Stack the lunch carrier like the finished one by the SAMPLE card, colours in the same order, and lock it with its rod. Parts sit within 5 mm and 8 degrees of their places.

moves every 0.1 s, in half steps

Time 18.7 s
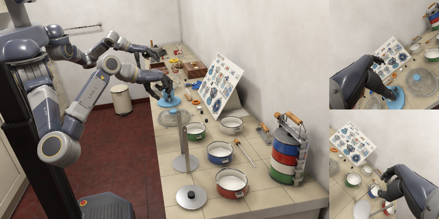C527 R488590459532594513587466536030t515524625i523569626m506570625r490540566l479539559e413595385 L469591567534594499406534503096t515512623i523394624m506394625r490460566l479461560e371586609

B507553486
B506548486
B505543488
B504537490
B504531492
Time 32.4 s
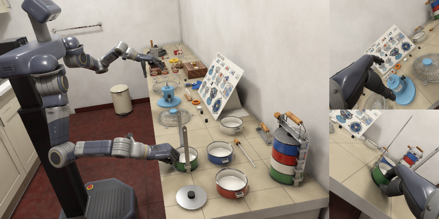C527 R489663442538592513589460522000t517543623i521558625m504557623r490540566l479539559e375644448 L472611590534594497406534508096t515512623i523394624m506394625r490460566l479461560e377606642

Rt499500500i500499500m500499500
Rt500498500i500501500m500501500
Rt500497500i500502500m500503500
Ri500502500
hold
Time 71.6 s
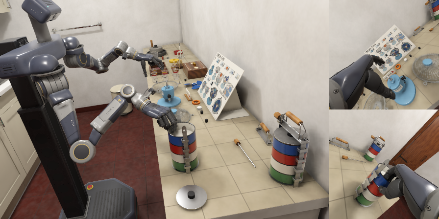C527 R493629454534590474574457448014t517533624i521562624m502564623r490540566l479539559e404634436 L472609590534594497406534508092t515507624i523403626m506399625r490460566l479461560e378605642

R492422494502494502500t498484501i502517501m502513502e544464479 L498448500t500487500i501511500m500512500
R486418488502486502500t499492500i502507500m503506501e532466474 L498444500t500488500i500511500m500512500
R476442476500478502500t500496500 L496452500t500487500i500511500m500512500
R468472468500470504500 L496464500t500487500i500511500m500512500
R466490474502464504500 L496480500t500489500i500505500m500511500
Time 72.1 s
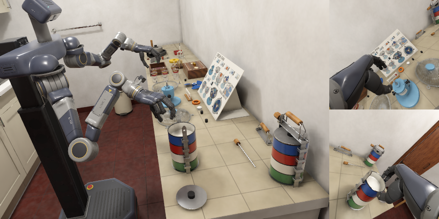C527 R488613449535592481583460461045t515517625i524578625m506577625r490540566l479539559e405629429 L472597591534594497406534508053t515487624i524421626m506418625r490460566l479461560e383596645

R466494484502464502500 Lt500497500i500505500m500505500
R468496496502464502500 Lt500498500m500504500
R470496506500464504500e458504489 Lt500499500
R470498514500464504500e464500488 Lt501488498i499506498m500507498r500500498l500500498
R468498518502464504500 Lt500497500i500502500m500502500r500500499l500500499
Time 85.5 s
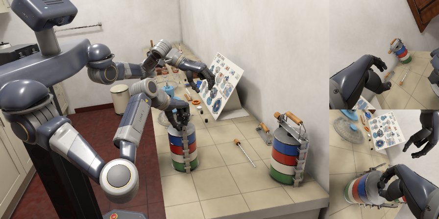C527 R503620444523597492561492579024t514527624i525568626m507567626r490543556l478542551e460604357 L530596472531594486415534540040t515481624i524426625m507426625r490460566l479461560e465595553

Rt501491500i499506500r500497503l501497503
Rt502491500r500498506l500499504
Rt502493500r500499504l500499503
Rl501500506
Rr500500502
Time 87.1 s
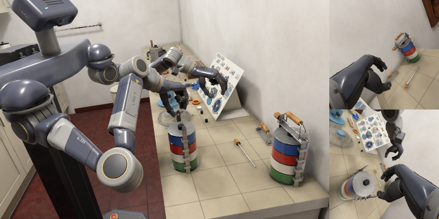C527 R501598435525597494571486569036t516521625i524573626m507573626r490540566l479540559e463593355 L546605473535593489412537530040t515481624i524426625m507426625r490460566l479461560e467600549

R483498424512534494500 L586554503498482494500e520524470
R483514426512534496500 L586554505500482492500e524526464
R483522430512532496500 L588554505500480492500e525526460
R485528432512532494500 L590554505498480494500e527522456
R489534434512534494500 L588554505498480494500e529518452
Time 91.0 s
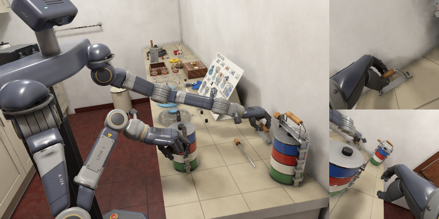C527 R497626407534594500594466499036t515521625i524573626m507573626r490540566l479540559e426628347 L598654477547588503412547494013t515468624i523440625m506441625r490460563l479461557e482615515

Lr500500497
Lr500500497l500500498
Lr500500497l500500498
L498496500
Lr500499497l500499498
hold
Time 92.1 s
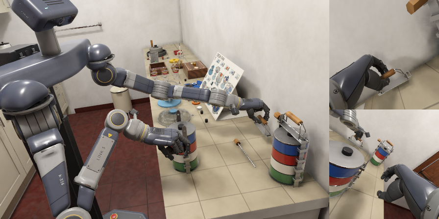C527 R497626407534594500594466499036t515521625i524573626m507573626r490540566l479540559e426628347 L593641475547588503412547494013t515468624i523440625m507441625r490458557l478459552e483613519

L428422477e484500530
L422428473500504500500e484502526
L420430473e488500520
L422430473500502502500e494496516
L422430473500504502500e500492512
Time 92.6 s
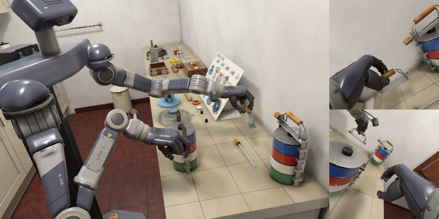C527 R497626407534594500594466499036t515521625i524573626m507573626r490540566l479540559e426628347 L572621468547588501412547497013t515468624i523440625m507441625r490458556l478458551e479613527

L420430473500504500500e504488508
L420430475500502500500e510484504
L422428475500502500500e516478498
L420428471500504502500e522474492
L420428471500504502500e526470486
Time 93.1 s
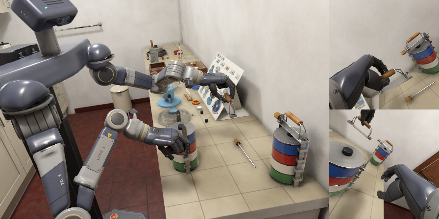C527 R497626407534594500594466499036t515521625i524573626m507573626r490540566l479540559e426628347 L550602461547588500412547500013t515468624i523440625m507441625r490458556l478458551e481608528

L420430473e532466478
L422430473500502500500e536460474
L422430473500504500500e538454467
L426432473e537452459
L440444477500502500500e531458462
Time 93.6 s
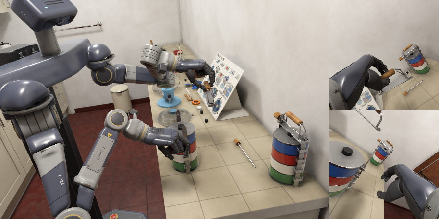C527 R497626407534594500594466499036t515521625i524573626m507573626r490540566l479540559e426628346 L530584453548588498412548503013t515468624i523440625m507441625r490458556l478458551e490597520

L456460485e522468470
L476478492500502502500e512482482
hold
hold
hold
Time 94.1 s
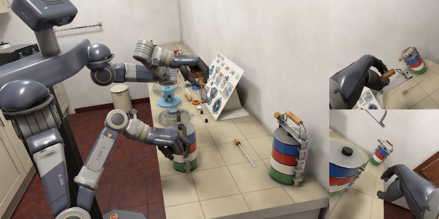C527 R497626407534594500594466499036t515521625i524573626m507573626r490540566l479540559e426628347 L526580452547588498412547504013t515468624i523440625m507441625r490458556l478458551e493592516

hold
hold
L496498500
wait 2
B499499501
B494493509
B485481523
L492496496 B477469537
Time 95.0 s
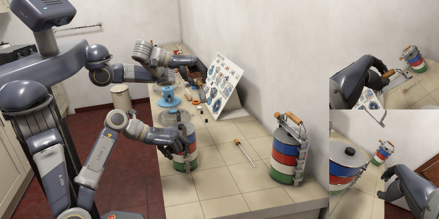C527 R496627409534594500594466502036t515521625i524573626m507573626r490540566l479540559e426628345 L523581454546589499411546501013t515468624i523440625m507441625r490458556l478458551e487592516

B472463543
B473464542
B479471534
B488484519
hold
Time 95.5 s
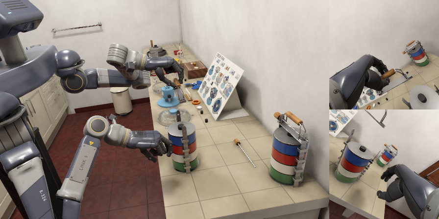C527 R482626407534594506593465514036t515521625i524573626m507573626r490540566l479540559e424628336 L503580455547588506413547490013t515468624i523440625m507441625r490458556l478458551e462593514

hold
hold
hold
L488492492500500498500
hold
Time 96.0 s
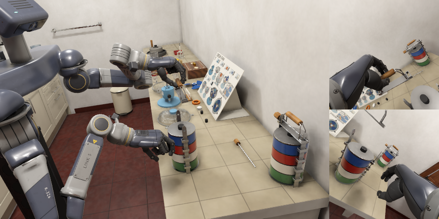C527 R484626408534594505593466514036t515521625i524573626m507573626r490540566l479540559e424628337 L505581457547588506412547489013t515468624i523440625m507441625r490458556l478458551e462593515

hold
hold
Lt500484495m499507497r500499499
hold
L510500492
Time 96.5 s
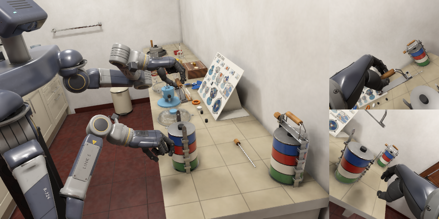C527 R484626408534594505593466514036t515521625i524573626m507573626r490540566l479540559e424628336 L505581457547588506412547489013t515468624i523440625m506441625r490457556l478458551e462593514

L538506479
L546516465
L531524450
L491526448
L439526463e508508470
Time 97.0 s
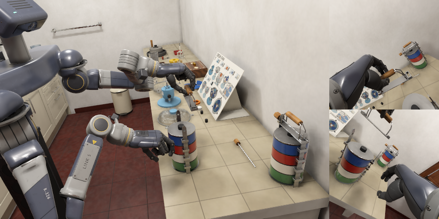C527 R484626408534594505593466514036t515521625i524573626m507573626r490540566l479540559e424628336 L512586446546588506412547489013t514468624i523440625m506441625r490457556l478458551e465594507

L428530479e502510482
L456538493e494520496
L486536500e490520504
L498518502
hold
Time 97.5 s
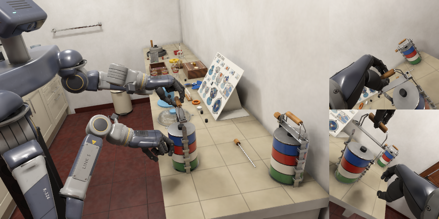C527 R484626408534594505593466514036t515521625i524573626m507573626r490540566l479540559e424628336 L502594444547588506413547489013t514468624i523440625m506441625r490457556l478458551e464598506

hold
hold
hold
L500504500500500504500
L502510500498500508500
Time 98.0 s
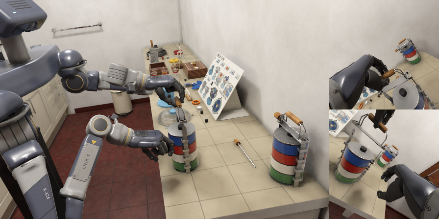C527 R484626408534594505593466514036t515521625i524573626m507573626r490540566l479540559e424628336 L502595444546589506412546489013t514468624i523440625m506441625r490457556l478458551e464598506

L502514500496500508500
L500516500498500506500
L498520500
L498524500
L498526500
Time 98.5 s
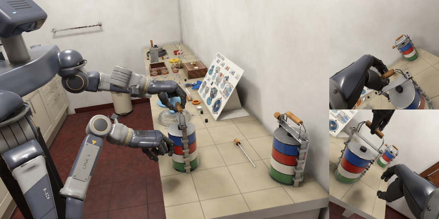C527 R484626408534594505593466514036t515521625i524573626m507573626r490540566l479540559e424628336 L503600443541591504410542489013t514468624i523440625m506441625r490457556l478458551e462602507

L496528500
L496524500
L498520500
L498512502
hold
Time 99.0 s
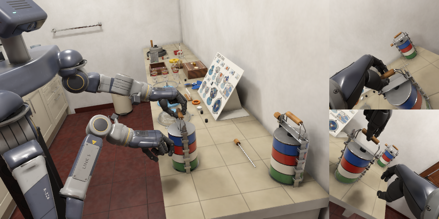C527 R484626408534594505593466514036t515521625i524573626m507573626r490540566l479540559e424628336 L503607443542591504410542488013t514468624i523440625m506440625r490457556l478458551e459606508

hold
hold
Lt500492498i499504499m500504499
Lt500501500i500501500m500501500
Lt500502500i500499500m500499500
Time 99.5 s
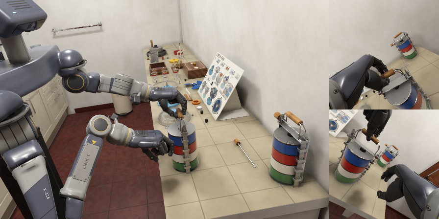C527 R484626408534594505593466514036t515521625i524573626m507573626r490540566l479540559e424628336 L503607444542591504410542488015t514469624i523440625m506440626r490457556l478458551e459606508

Lt500503500i500497500m500497500
Lt500503500i500496500m500496500
Lt500505500i500494500m500492499r500501502l500501501
L498498500i500495500m500494499r500502506l501503503
Li500496500m500496500r500501504l500501504
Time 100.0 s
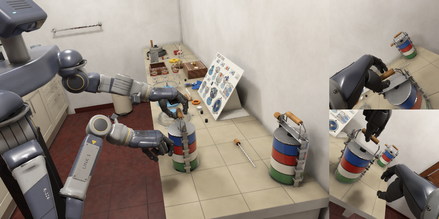C527 R484626408534594505593466514036t515521625i524573626m507573626r490540566l479540559e424628336 L502607443541591504410542489028t514475624i523433625m506432625r490459559l478460553e459607508

Lt501501500r500503504l500501503
Lr500501505l500501505
hold
Ll501500504
Lr500500502l501500502
hold
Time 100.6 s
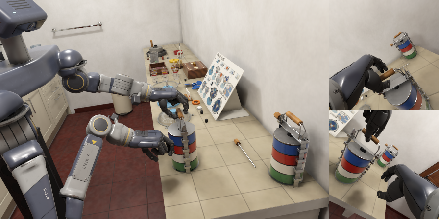C527 R484626408534594505593466514036t515521625i524573626m507573626r490540566l479540559e424628336 L503607443541591504410542489029t515475624i524431625m506431625r490460566l479461559e459607508

hold
L498472500t500504500i500496500m500497500e512480498
L500444500e522464490
L512428506500500502500i500497500e524456490
L528432512500500504500e520458496
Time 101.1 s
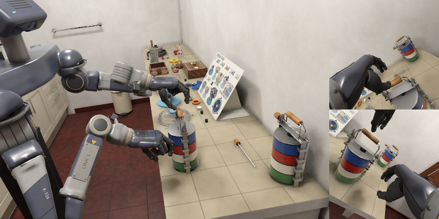C527 R484626408534594505593466514036t515521625i524573626m507573626r490540566l479540559e424627336 L505595444540591504409541489036t515479624i524428625m506428625r490460566l479461560e463600506

L550478521500498508500e502486512
L568528529498498512500e484516524
L574552533498498512500e478526526
L572558531500498510500
L570560529500498510500
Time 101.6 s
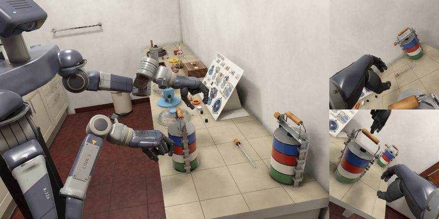C527 R484626408534594505593466514036t515521625i524573626m507573626r490540566l479540559e424628336 L524604452530595505406530487036t515479624i524428625m506428626r490460566l479461560e461601511

L570562529500498510500
L572562529500498510500
L572562531500498510500e498506500
L572562531498500510500e502500496
L570560529498500510500e506498488
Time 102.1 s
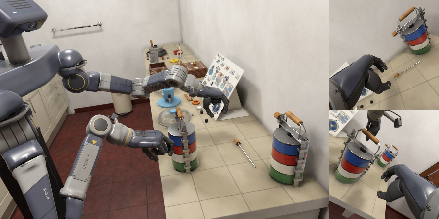C527 R484626408534594505593466514036t515521625i524573626m507573626r490540566l479540559e424628336 L544621460519598504403519485036t515479624i524428625m506428626r490460566l479461560e460604511

L570560529500498510500e512496480
L570562529500498510500e516492474
L566566525500498508500
L558572523500498506500
L542582517500500506500
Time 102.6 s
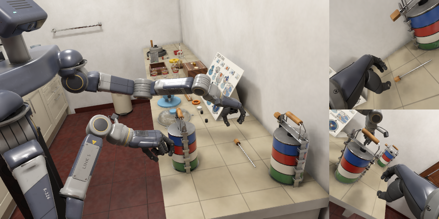C527 R484626408534594505593466514036t515521625i524573626m507573626r490540566l479540559e424628336 L562640468509600504402510483036t515479624i524428625m506428626r490460566l479461560e463602503

L526584512
L510570506502500500500
L500550502
L498526500
L498510500
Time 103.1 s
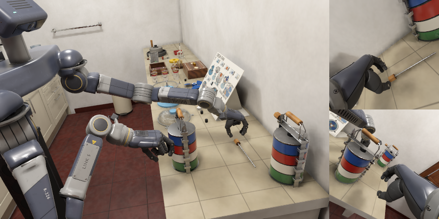C527 R484626408534594505593466514036t515521625i524573626m507573626r490540566l479540559e424628336 L564654469508600505402509484036t515479624i524428625m506428626r490460566l479461560e463606498

L498500498
hold
hold
hold
L498518500t500497500i500501500m500502499
L500536500t501491499i500504500m500505499r500499499l500500499
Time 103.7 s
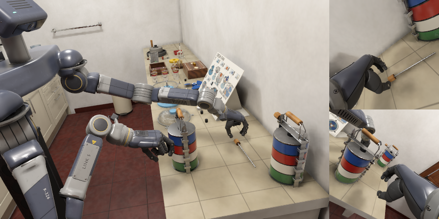C527 R484626408534594505593466514036t515521625i524573626m507573626r490540566l479540559e424628336 L564655469508600505402509484036t515479624i524428625m506428625r490460566l479461560e463606498

L500542502t500497500i500501500m500502500r500499500l500499500
L500538502t501492498i500504499m500504499r500500498l500499498
L498528500t499503501i500499500m500498501r500500501l500500501
L496516500498500500500i500499500
L496506500
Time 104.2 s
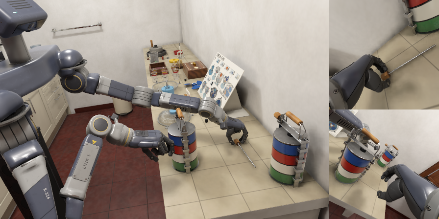C527 R484626408534594505593466514036t515521625i524573626m507573626r490540566l479540559e424628336 L565664469508600504402509484028t515473624i524430625m506430625r490460566l479461560e462609495

Lt500504501m500499500
hold
Lt500505501
Lt500498501i500503501m500505500
L496504502t500497500i500504500
Lt500496500i500505500m500505500e504494500
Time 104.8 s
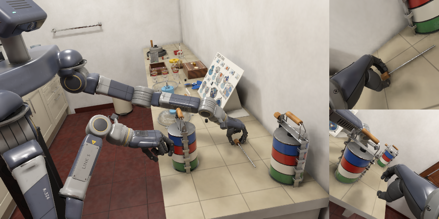C527 R484626408534594505593466514036t515521625i524573626m507573626r490540566l479540559e424628336 L565664468508600504402508484025t515473625i524432625m506434626r490459566l479461560e463609495

Lt500495500i500506500m500506500
Lm500506500
Lt501500500i500505500m500501500
Lt501495498i500502499m500502498l500500499
Lt501487496i499505498m500506497r500500498l500500498
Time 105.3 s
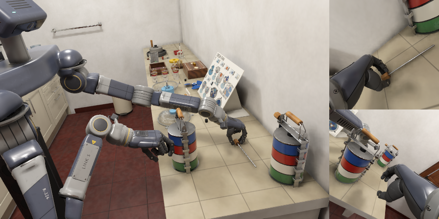C527 R484626408534594505593466514036t515521625i524573626m507573626r490540566l479540559e424628336 L565664469508600504402508484020t515472624i524437626m507437625r490459566l479461560e463608495

Lt502480494i499507497m499509496r500500497l501500497
Lt502480494i499509497m499509497
Lr500500497l501499497
Lr500500497
Lt501483495m500509496l500500498
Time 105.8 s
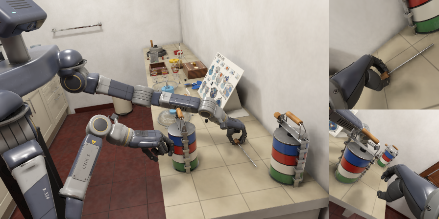C527 R484626408534594505593466514036t515521625i524573626m507573626r490540566l479540559e424628336 L565665469508600504402508484016t515468624i524437625m506438625r490460561l479460555e463608495

Lr500500497l500500498
hold
Lr500500497l500499498
hold
hold
Lr499499498l500499498
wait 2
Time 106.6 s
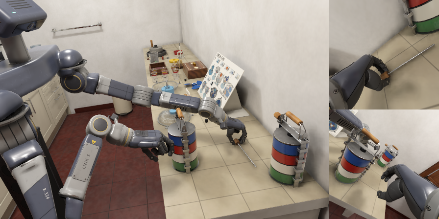C527 R484626408534594505593466514036t515521625i524573626m507573626r490540566l479540559e424628336 L565665469508600504402508484016t515468624i524438625m507438625r490459556l478459551e463608495

L496474504r500498499
L490446508
L472432526500500496500
L449438549500500494500
L435448565500502492500e447526585
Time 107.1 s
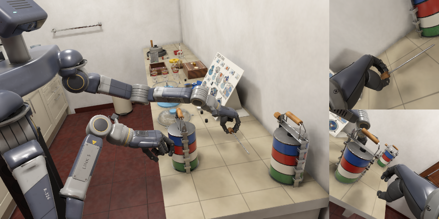C527 R484626408534594505593466514036t515521625i524573626m507573626r490540566l479540559e424628336 L557651476511599504402512484016t515468624i524438625m507438625r490457556l478459551e458610507

L429456569500502492500e439528581
L427460569500502492500e433530569
L429462565500502492500e431528559
L427460563500502492500e429524551
L423460559500502494500e427522545
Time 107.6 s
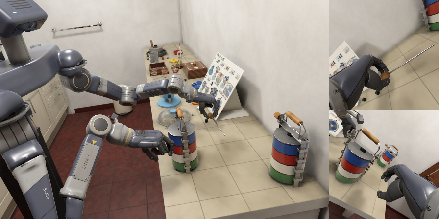C527 R484626408534594505593466514036t515521625i524573626m507573626r490540566l479540559e424628336 L538640494520598504403521485016t515468624i524438625m507438625r490457556l478459551e439618525

L421458555500502494500e426520537
L417456551500502492500e424520531
L415454543500502492500e424518525
L412454537500502492500e426516517
L410454531500502494500e426514511
